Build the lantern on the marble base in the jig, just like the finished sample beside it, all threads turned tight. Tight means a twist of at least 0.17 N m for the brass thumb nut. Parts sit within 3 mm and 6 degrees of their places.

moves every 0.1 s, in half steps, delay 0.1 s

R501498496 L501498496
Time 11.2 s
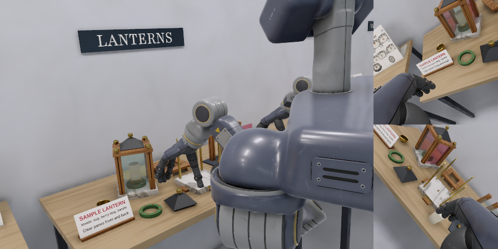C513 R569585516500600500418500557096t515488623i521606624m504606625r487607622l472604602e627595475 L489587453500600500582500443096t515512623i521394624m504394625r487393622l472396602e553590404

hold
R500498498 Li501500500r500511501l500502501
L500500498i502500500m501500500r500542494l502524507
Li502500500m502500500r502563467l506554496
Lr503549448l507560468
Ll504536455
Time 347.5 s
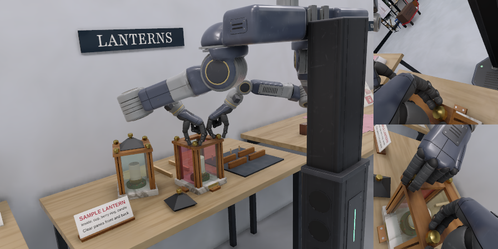C513 R527590571501600501400501509026t514526625i523567625m506567625r490541559l478540553e628553579 L500589552499600500400499495027t514475625i524432626m506433626r490459559l478460554e456536480

R500498500498406502500r500500502l501499503 L501500496500408500500r500500504l500500503e484502425
R500498500498406500500m501500500r500500502 L502498498500410500500r500500502l500500502
R498498498500410500500r500500502l501499503 L502498498500412498500r500500502e495504451
R498498498500412502500r500500502 L505500497500414498500e515548462
R500498498500410500500r500500502 L505500497500414500500l501500501e538592475
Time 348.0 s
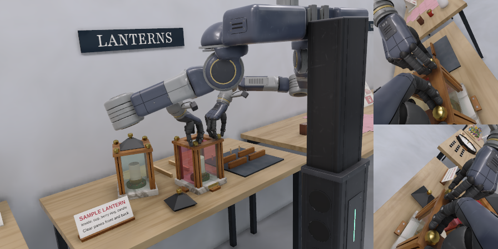C513 R526589572500600500430501429027t515526625i523568625m506567625r490541563l479539558e618544587 L500589552500600500439500421027t515475625i524432626m506433626r490459565l478460558e452536461

R502500498500408500500l500501501 L500498498500410502500e543588494
R500500498500404500500r500499501 L500498500500404502500
R500498498500402500500 L502498500500402500500l500501501
R500498498500418500500 L500500500500418500500
R500500500502440500500e442476496 L500500498500440502500
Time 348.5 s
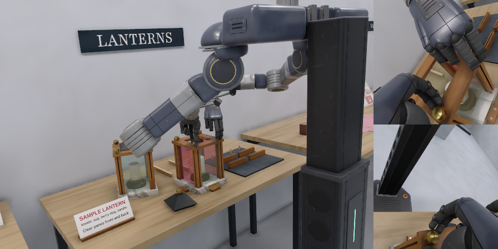C513 R526589572500600500512500401027t515526625i523568625m507567625r490540566l479539559e594537590 L501589551501600500521500402028t515475625i524432626m506433626r490459566l479461559e463557462

R502500498502468500500 L502502498500466502500
R502498498500490500500 L502500498
L502500498498498502500
hold
L500500498
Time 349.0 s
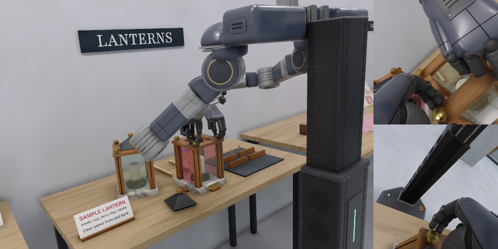C513 R526589572500600500539500408027t515526625i523568625m507567625r490540566l479539560e587534589 L501589552500600501548501412028t515475625i524432626m506433626r490459566l478461560e467561468

hold
hold
L502500498
L502502498
hold
hold
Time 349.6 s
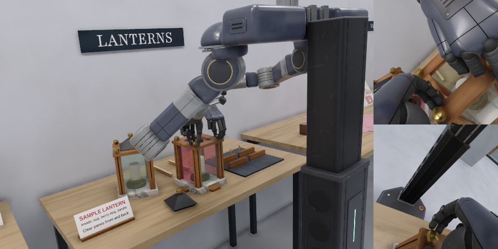C513 R526589572500600500539500408027t515526625i523568625m507567625r490540566l479539560e587534589 L501589552500600500548500412028t515475625i524432626m506433626r490459566l478461560e467561468

hold
Rt500506500i500496500m500495500 L502500498500502500500t500493500i500506500m500506500
hold
R502500498500502500500t500505500i500496500m500495500 L500498498500502500500t500493500i500506500m500506500
R502500498500504500500t500500499m499500500 L500498498500502500500t500497499i500502499m500502499
R502498498500506500500t501507498i500498499m499497499 L502500498500506500500t501490497i499504499m500504498r500500499l501499499
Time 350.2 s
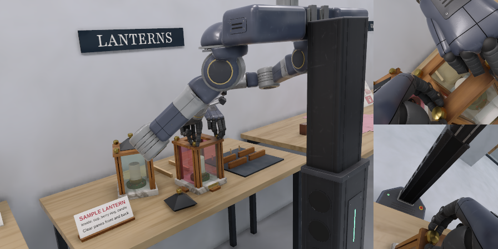C513 R526589572500600500538500408019t515530625i524565625m507564626r490540566l479539560e587534589 L500589552500600500546500411019t515471626i524436626m506437626r490459566l478461560e467561468

R502498498502516500500t501514496i499495498m500494497r500500497l500500497 L502500498500514500500t501484495i499507498m500507497r500500497l501500497e489490490
R502500498502550500500t502519495i499493498m500491497l501500497 L500498498500546500500t501481493i499509497m500509496l501500497
R502500498500586500500t502517495m500492497r500500497e576526504 L500498498500578500500t501482494r500500497l501500497
R504498499500602502500i499493498r500500497l501501498 L502498498500592500500t501481494i498509497r500500497l501499497
R504498499500602502500i499492498l500500498 L502498498500594500500t500482494
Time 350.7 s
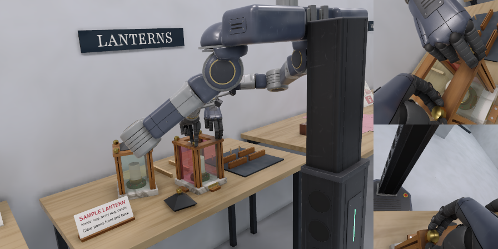C513 R526590572500600501491501400017t514532624i524564625m506563625r490540562l479539557e597537590 L500590551500600499506499400016t516468624i524437625m506438625r490460562l479461556e462556461

R505498497498600500500t503516495r500500497l500500498e591528484 L500498498502592498500r500500497l500500498
R505498497500596500500r500500497l500500498 L500496498502588498500l500500498
R503498496500596502500 L500496500500588500500r500499497l500500498
R503500496500598502500r500501498l500501498 L500498500500590500500
R503500496500596500500e545540464 L502496500500590498500r500499498l500499498
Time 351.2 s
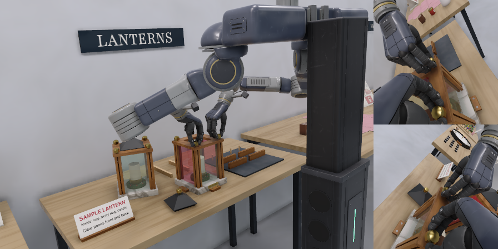C513 R526590572500600500414500448017t514532624i524564625m506563625r490540558l479540553e622545585 L500590552499600500428499430016t516468624i524437625m506438625r490459558l479460553e455543461

R503500494500596500500 L502496498500588500500
R501500494500596500500r499501499l500501499 L502498498500588500500
R501498496500596500500 L502496498500590500500t499482494r500499499l500499499e518476587
R501498496500600500500 L502496498500592500500
R499498496502604500500r500502499l500500499 L502496498500594500500e534468593
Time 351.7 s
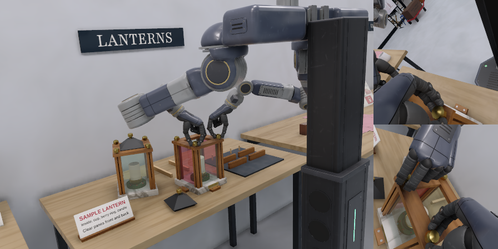C513 R527590572500600499407500536017t514532624i524564625m506563625r490541557l478542552e627557576 L500590552500600501400500507016t516468624i524437625m506438625r490458556l478459551e457539480

R499498496502594498500 L502496498500586502500
R499498496502574498500e424522494 L502496498500568502500
R500498498502548498500 L502496498500544502500
R500498498502522498500 L502496498500520502500
hold
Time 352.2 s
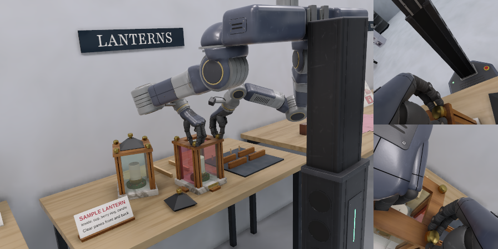C513 R526589571499600500450500587017t514531624i524563625m506563625r490543556l478542551e610567572 L500590552501600501422500563016t516468624i524437625m506438625r490458556l478458551e465533498

Lt498483494r499499500
hold
Rt502509497i499496498m500496498 Lt498490497i499506498m500505498
R500498498500498500500t500501500i500499500m500499500 Lt500499500i500501500m500501500r501501500
R500498498500494500500t500499500i500501500m500501500 L502496498500494502500t500501500i500499500m500499500
R500498498500486498500t500498500i500503500m500503500 L503496496500486502500t500503500i500498500m500498500
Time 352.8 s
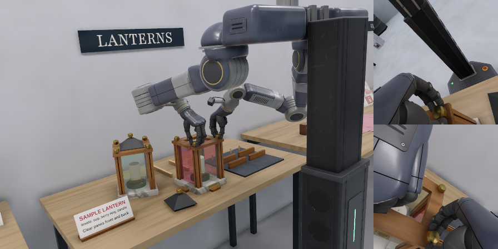C513 R526589571499600500451500587018t514530624i524564625m506563625r490543556l478542551e610567571 L500590552501600501423500563017t517469625i524436626m506437626r490457556l478458550e465533499

R500498498500466498500t500497500i500504500m500504500e530484514 L501498496498468500500t500503500i499497500m500497500e487506478
R502500498500436498500 L501500496498440500500t500503500i500497500m500496500
R502500498500412500500t500498500i500501500m500502500e580458521 L501500496500416500500i500498500r500500501l500501501
R502498498500400500500t501498500r500498504l501499504 L501500496502404500500t499502500r499501502l500501503e466528411
R502500498500400500500t501499500r500499504l500499503 L501498496500404500500r499501506l501502506
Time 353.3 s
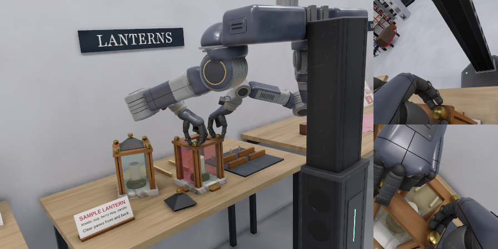C513 R526590571500600500417500556026t514527625i524568625m506567626r490543556l478542551e621561575 L500589552500600500403500524026t517473625i524432626m506433626r491458556l478459551e460537488

R502500500500404500500r500498507l501498506 L501498496500408500500r500501504
R502498502500408502500l500499503 L501500496500412500500l500500502e487518421
R500498502498408502500r500499505l500500503e482466526 L501500496500412498500t499500500r500500502l500500502
R498498500498408502500r500500502l500500502 L503498496500412498500e498516441
R498498498500408500500r500500502 L505498497500412500500r500500502e523556453
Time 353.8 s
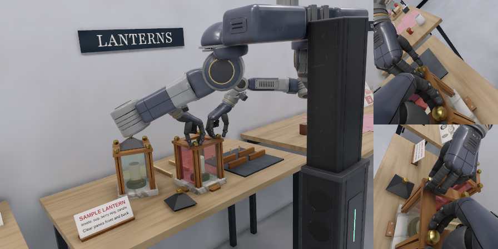C513 R527590572501600500405501469027t515526625i524568625m507568625r490540564l478540557e627546584 L500590552500600500420500441028t516474625i524432626m506432626r490459562l478460556e455542465

R500498498500406500500l501500501 L502498498500410500500r500500502l501500502e537572467
R500498498500404500500l501500501 L500498500500406500500r500500502
R500498498500402502500 L500500498500406500500r500500502
R500498498500398500500 L502500498500404500500
R500500498500396500500e394464508 L502500500500400502500
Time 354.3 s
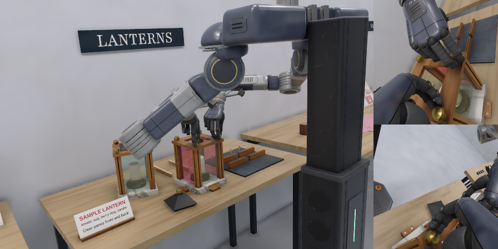C513 R526589572500600500465500406027t515526625i524568625m507568625r490540566l479539559e608541589 L501589551501600500493500400028t515474625i524432626m506432626r490459565l479461559e463557458

R500500498500408500500 L500500500500410502500
R500498500500430500500 L500500498498430502500
R500498498502456500500 L503502496498456502500
R502500498502482500500
R502500498
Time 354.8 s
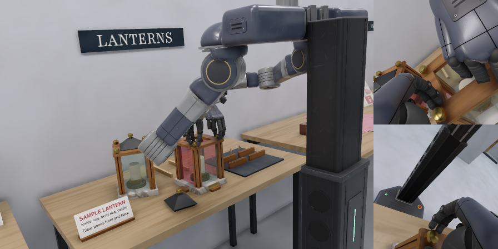C513 R526589572500600500538500407027t515526625i524568625m507568625r490540566l479539559e587534589 L501589552500600501560500420028t515474625i524432626m506432626r490459565l479461559e473566471

L500498498500500500500
hold
Rt500506500i500496500m500495500 Lt500494500i500506500m500506500
R502500498500502500500 L502500498
Rt500506500i500496500m500494500 L502500498500502500500t500494500i500507500m500506500
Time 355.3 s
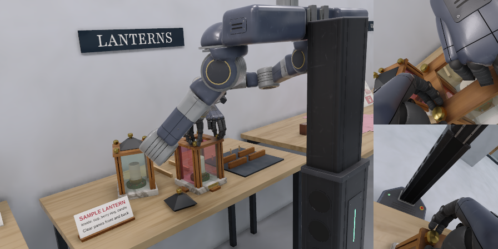C513 R526589572500600500539500408022t515529625i524565625m507565626r490540566l479539559e587534589 L501589552500600501561500421022t515472625i524435626m506435626r490459565l479461559e473566471

R502498498500504500500t501500500i500495500m500499500 L502500498500504500500t500499499i500507499m500501499
R502498498500506500500t501504499i499499500m500498499 L502500498500506500500t500495498i499503499m500503498
R502500498500508500500t501511497i499497499m499495498r500500498l500500499 L502500498500508500500t501488496i498505498m500506497r500500498l500500499
R502500498500530500500t502517495i499494498m499492497r500500497l500500497e524502505 L502498498500528500500t501485496i498505498m500507498r500500497l500500497e480486481
R502498498502568500500t501513496i499495498m500493497r500500497 L500498498500562500500i499506498m500507498
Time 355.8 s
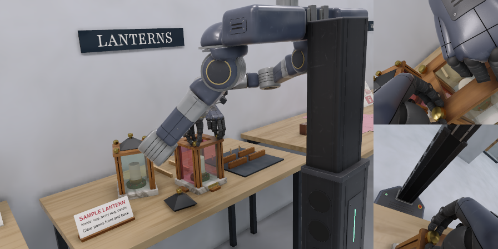C513 R526589572500600500532500405018t515531624i524563625m506564626r490540565l479539558e588535589 L501590552500600500556500417017t515470624i524438626m506437625r490459564l479461559e472566470

R502498498500596500500m500493497r500500497l501501498 L501498496500588500500r500500497l501500497
R502498498500604502500r500500497l501501498e600532494 L501498496500594500500r500500497e454452449
R502498498500604502500t502513496i499495498m500492497r500500497l501501498 L500498498500594500500t500485496i499508498m500508497l501499498
R502498498500604500500r500500497l500500498e596524481 L500498498500596500500t500483495i499509497m499509496r500500497l500500498
R502498498500602500500t501515496i499493499r500500497l500500498 L498498498500596498500t501482494l500500498
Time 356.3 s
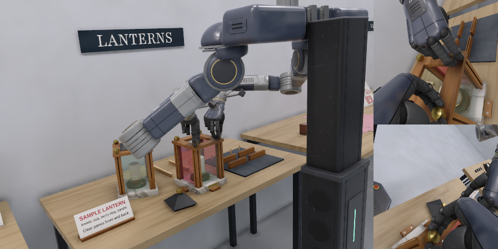C513 R526590572500600500445500416017t515531624i524563625m507564625r490540560l479541554e611542589 L501590551499600499477499403017t516469624i524439626m507437626r490459560l479460554e461555458

R503498496500600502500m499491497l500500498 L498498498500592498500r500499497l500500498
R503498496500598502500t501517495i499492498m499490496r500501498l500501498e553534467 L498498498502590500500l500499498
R503500496500594500500e531542466 L500498498500586500500
R501500496500592500500l500501499 L500498500500584500500t499483494i498509497r499499499l500499499
R500498498500594500500t503517495r499501499 L500498500500588500500
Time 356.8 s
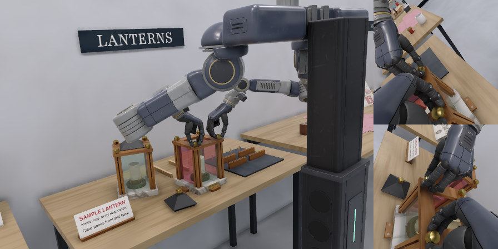C513 R527590571500600501400500493016t514532624i524562625m506564626r490541557l478541552e629550581 L500590551500600500412500453016t516469624i524438625m505437625r491459557l479459552e456546466

R500498498500598500500 L500498500500590500500t499484495r499499499l500499499
R500498498500602500500 L500498500500592500500t499483495r500499499
R500498498500600500500r500502499 L500498500500592500500e526462590
R500498498500582498500e420526495 L500496500500576502500
R500498498500560498500e435504505 L500496500500554502500
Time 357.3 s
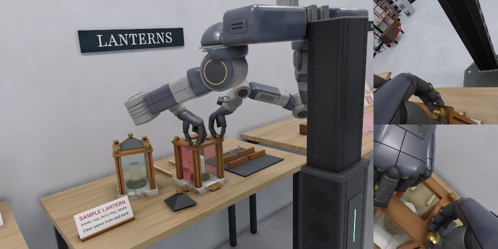C513 R526590571499600500434499575016t514531624i524562625m506564626r490543556l478542551e618564573 L500590552501600501406501535016t516469624i524438625m505437625r490457556l478458551e461539488

R500498498500532498500 L500496498500528502500
L502498498500510502500
R502498498502502498500
hold
hold
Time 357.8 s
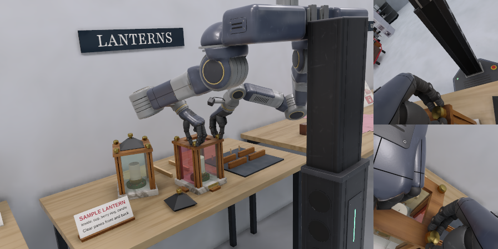C513 R526590571499600501450499587016t514531625i524562625m506564626r490543556l478542551e610565573 L500590552500600500414500552016t516469624i524438625m505437625r490457556l478458551e464536495

hold
Lt498483495
R502496498
R502496500
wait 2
R502496500500498500500t501509498i499496499m500495498 L500498500500498500500t499491498i499505499m500505499
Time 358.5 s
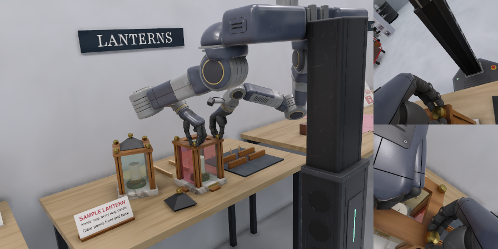C513 R526590571500600500450500587016t514531625i524562625m506563625r490543556l478542551e609565573 L500590552500600500414500552016t516469625i524438625m505437625r490457556l478458551e464536495

R502496498500496500500t499500500i500499500m500500501 L500498500500496500500t501500500i500499500m500501500
R502496498500490500500t500499500i500502500m500502500 L500498498500490500500t500502500i500499500m500499500
R502498498500478500500t500498500i500503500m500503500 L502498498500480500500t500503499i500498499m500498499
R502498498500450500500t500497499i500504499m500504499e551480513 L502498498500452500500t500503499i500497499m500497499
R502500498500420500500t500497500i500503500 L501498496500426502500t500504500i500496500m500496500r500501502l500501501
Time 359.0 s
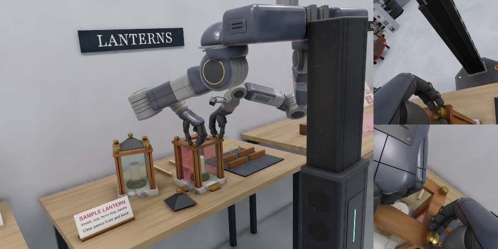C513 R526589571500600500443500582021t514529625i524565625m506565626r490543556l478542551e612564573 L500589552500600500410500544021t516471625i524436626m506435626r490457556l478458551e463537493

R502500498500404500500i500501500 L501500496500410500500i499496500m500498500r500502506l501502505e473530418
R502498498500398500500t500498500r500499502l500500502 L501500496500406500500t499501500i499498500r500501504l500501504
R502500498498402500500r500498506l500499503 L501498496500410500500m501500500r500501503l501502504
R502498500498406500500t501500500i500501500m500499500r500499504l500499503 L501498496500414498500i500501500r500501505l501501504e492522424
R500498500498408502500r500497504l501498505 L503498496500414498500l501501504
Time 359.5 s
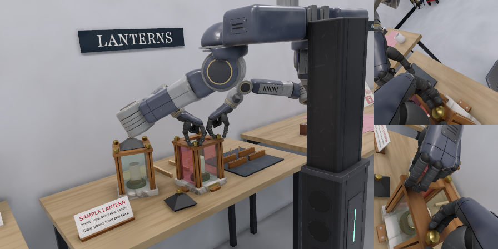C513 R527590571501600501400501510028t514525625i524567625m506569625r490542559l478541553e629550580 L500589552499600500406499466028t515474624i523431625m506432625r490459560l478460555e457545472

R498498500498410502500r500498504 L502500498500414500500r500499503
R498498500500408502500l501499503 L502500498500416500500r500500502
R500498498500406502500l500500502 L503498496500414500500
R500498498500404500500r500501502 L503498496500410500500
R500498498500400500500l500500501e406476521 L502500498500406500500
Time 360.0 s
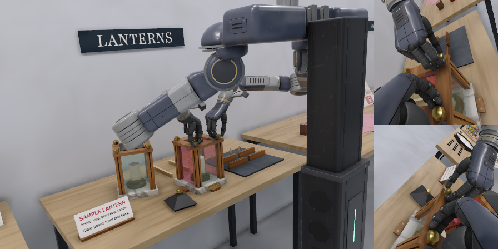C513 R527589572500600500429500430027t515526625i524568625m506568625r490539564l479539558e619543587 L500589551500600500460500408027t515474624i524432625m507432625r490460566l479461559e458550458

R498498498500398500500 L502500500500404500500
R498500500500396500500e392464509 L500500500500402502500
R500500498500402500500 L500500500500408502500
R502498498500422500500 L500500498500426502500
R502498498502448500500 L503500496498450502500
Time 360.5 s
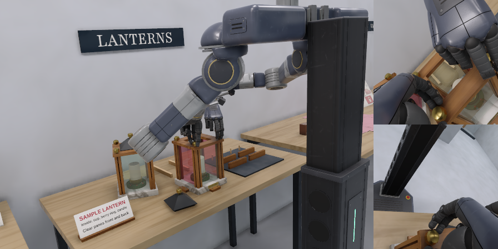C513 R526589572500600500516500401027t515526625i524568625m506568625r490540566l479539559e593535590 L501589552501600501546500411027t515474624i524432625m507432625r490460566l479461559e468562467

R502498498502476500500 L503500496498474502500
hold
R502500498500500500500 L500500498500500500500
R500500498 Le494494501
hold
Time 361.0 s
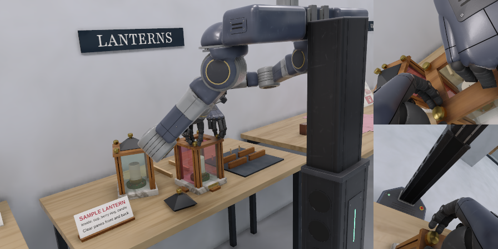C513 R526589572500600500539500408027t515526625i524568625m506568625r490540566l479539559e587534590 L501589551500600501566500425027t515474624i524432625m507432625r490460566l479461559e472564473

hold
Rt500506500i499495500m500495500 Lt500496500i500504500m500505500
R502498498500502500500 L502498498500502500500
Rt500506500i500495500m500495500 L502498498500504500500t500496500i500504500m500506500
R502500498500504500500t500502499i500499500m500499499 Lt500496500i500499500m500501500
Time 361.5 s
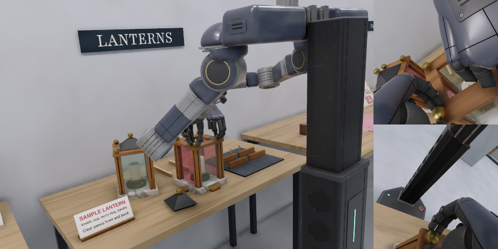C513 R526589572500600500539500408021t515529625i524565625m506565626r490540566l479539559e587534590 L501589551500600500565500424021t515471624i524435625m507435626r490460566l479461559e471564473

R502500498502506500500t501508497i500497499m500496498r500500499e504494503 L502500498500506500500t500497499i500502499m500502498
R502500498502516500500t501515495i499494498m500493497r500500497l500500497 L502500498500514500500t501491497i499505498m499505497r500500498l500499498
R502498498500552500500t502518494i499492497m499491496l501500497 L500500498500546500500t501485495i499508498m499509497r500500497
R502498498500588500500t502517495r500500497e580528505 L500498498500578500500t501484495r500500497l501500497e460470438
R502498498500604502500r500500497l501501498 L500498498500592500500r500500497l501499498
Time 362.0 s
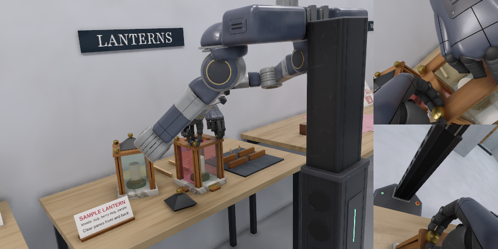C513 R526589572500600501519500402017t515531624i524563625m506564625r490540563l479539557e592535590 L501590551500600500550500414017t516469624i524436625m506438625r490460564l479461558e468562468

R503498496500606502500t502514496i498494499m500493498l500500498e604530490 L500498498500596500500i499507498r500500497l501499498
R503496496500606502500t502511497i499495499m501495499r500500497l500500498 L500498498502594500500r500500497l500500498
R503498496500604500500l500500498e590518480 L500498498502592498500r500500497l500500498
R501498496498600500500m500494498r500501497l500501498 L498498498500588498500
R501498496498598502500t502513496i498494498m500493497l500501498e559530470 L500498500500588500500t500485495r500499497l500499498
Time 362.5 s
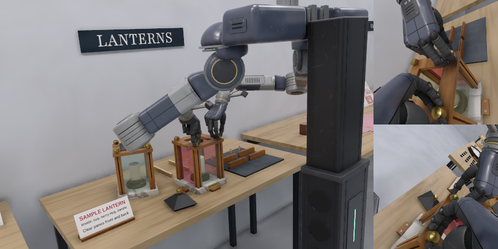C513 R527589572500600501428501430017t515532624i524563625m506564625r490540559l479540554e619542587 L500590551500600500465500406016t516469624i524437625m505438625r491460560l479460554e457549458

R501500496500598500500t502515496i498493498m500492497l500501498e537568453 L500498500500588500500
R501500496500598500500t503516495i498492498r500501499e513574449 L500496500500588500500
R501498496500598500500l500501499 L500496500500588500500t498486495r499499499l500499499
R498498498500600500500m499492497r499501499 L500498500500590500500
R498498498500604500500r499501499 L500498500500592500500
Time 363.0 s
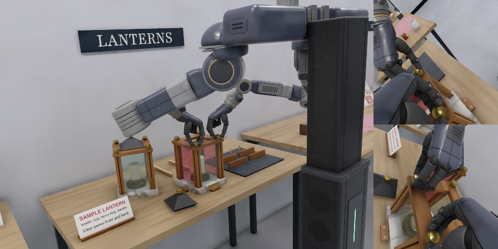C513 R527589571500600500401500516017t514532624i524563625m507564625r490542557l478541551e628557576 L500590552500600500408500462016t517469624i524437625m505438625r490459557l479459552e456542471

R498498498500608500500 L502496500500596500500r500498499
R500498498500598498500e408530491 L502496498500588502500e528468589
R500498498502576498500e419508503 L502496498498568502500
R500498498502550498500 L502496498498544502500
L502496498500520502500
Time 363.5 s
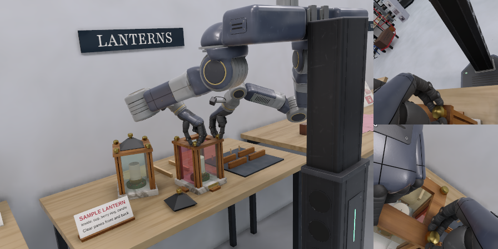C513 R526589571499600500451500587017t515531624i524563625m506563625r490542556l478542551e610567571 L500590552501600501408500539016t516468623i524436625m505438625r490457556l478458551e462536492

R500498498500506498500 L502496498500506502500t497486496
hold
hold
R500496500500498498500t502509497i499496498m500496498 Lt498492498i499504499m500504498
R500496500500496498500t500501500i500499500m500499500 L502496498500498502500t500499500i500501500m500501500
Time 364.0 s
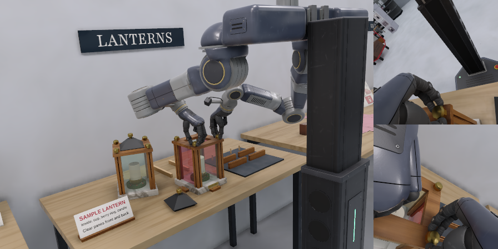C513 R526589571499600500460500592017t514531624i524563625m505563625r490542556l478542551e606568570 L500590552500600500412500547016t516468624i524436625m505438625r490457556l478458551e463535494

R502498500500490500500t500499500i500501500m500501500 L502496498500490500500t500501500i500499500m500499500
R502498498500478500500t500498500i500503500m500503500 L500498498500478500500t500502500i500498500m500498500
R502498498500452500500t500498500i500504500m500504500e549484513 L501500496500456502500t500502499i500498499m500498499
R502500498500428500500 L501500496498434502500i500499500
R504500499500412500500t500499500i500502500e580462519 L503498496498420500500i500499500m500499500e476522426
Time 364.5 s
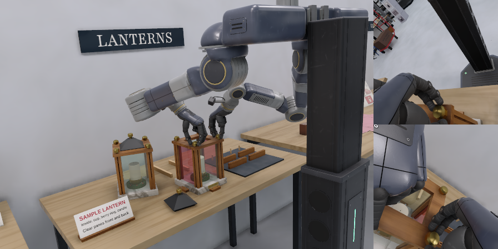C513 R526589571500600500442500581024t514527625i524566625m505566625r490542556l478542551e612566572 L500589552500600501405500530022t516471624i524434625m505435626r490457556l478458551e461537489

R504500499500406500500 L503498496500414500500i499500500m500499500
R504500499500404500500t500499500r500500503l501498502 L501500496500412500500t500501501m500498500r500501502l500500503
R502500498500406500500m501500500r500499504l500499503 L501500496500412500500t499502501r500502506l500501504e489518422
R502498500500408500500t501499500r501497504l500498506 L501498496502414500500i500499500m501499500r500501504l501502505
R502498500498408502500r500499505l500499504 L503498496500414498500r500503504l500501503
